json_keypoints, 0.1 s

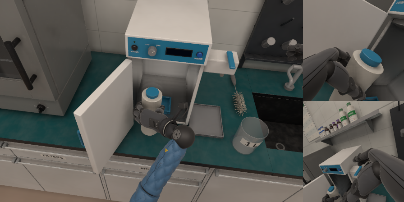R 573 -109 523, 0 88 -47, 97 11 20, 96, tips 17 -13 122, 29 106 123, 6 107 125, -18 107 121. L 650 268 213, 88 7 -48, 7 -100 -1, 69, tips 16 -2 125, 27 -87 125, 6 -87 125, -16 -83 121. Camera 94 228 863, 67 5 -74, 12 -99 4
{"right": {"points": [573.2, -215.0, 579.1, 516.3, -115.0, 511.6, 629.3, -102.5, 534.7], "thumb": [16.8, -12.7, 121.9], "index": [29.1, 105.9, 123.5], "middle": [5.6, 107.0, 124.6], "ring": [-18.0, 106.8, 121.1]}, "left": {"points": [544.8, 259.3, 270.3, 653.2, 223.3, 212.7, 646.6, 311.8, 213.4], "thumb": [15.8, -2.0, 125.5], "index": [27.2, -87.1, 125.2], "middle": [5.6, -87.3, 124.8], "ring": [-15.8, -82.9, 121.2]}}

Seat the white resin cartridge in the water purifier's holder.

{"right": {"points": [572.7, -214.9, 579.2, 515.9, -115.0, 511.7, 628.9, -102.4, 534.8]}, "left": {"points": [569.7, 258.7, 272.2, 673.2, 215.9, 215.5, 677.4, 289.8, 215.7], "thumb": [22.0, -42.2, 123.2], "index": [25.3, -62.7, 122.3], "middle": [5.6, -74.2, 122.7], "ring": [-15.8, -81.6, 121.2]}}
